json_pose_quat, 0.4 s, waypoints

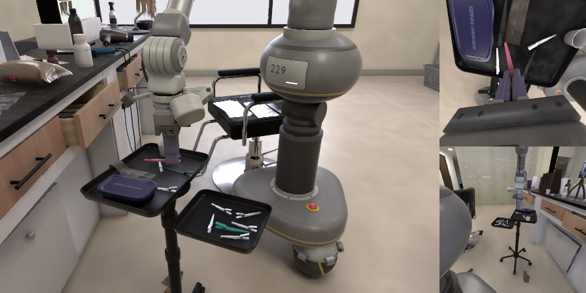R 629 12 658, 0 0 -100, -73 -69 0, 8. Camera 1016 514 993, -66 -61 -44, -68 74 0
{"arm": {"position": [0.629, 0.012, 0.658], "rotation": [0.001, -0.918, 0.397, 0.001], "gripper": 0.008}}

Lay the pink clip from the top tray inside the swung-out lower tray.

{"arm": {"position": [0.579, 0.097, 0.657], "rotation": [0.001, -0.800, 0.600, 0.000], "gripper": 0.005}}
